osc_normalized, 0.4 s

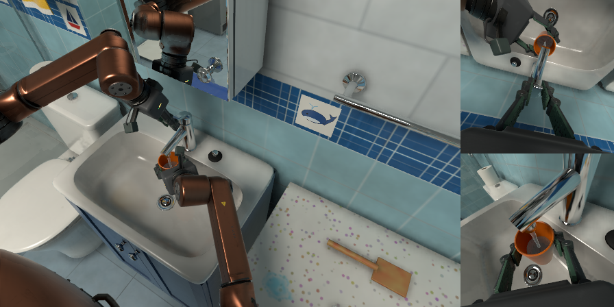R 619 208 44, 41 71 -57, 87 -50 0, 62. L 654 200 215, 41 0 -91, 0 100 0, 21. Camera 228 -275 857, 52 33 -79, 53 -85 -1

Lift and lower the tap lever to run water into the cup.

[0.000, 0.000, 0.000, 0.000, 0.000, 0.000, 0.21, 0.000, 0.000, 0.000, 0.000, 0.000, 0.000, 0.82]
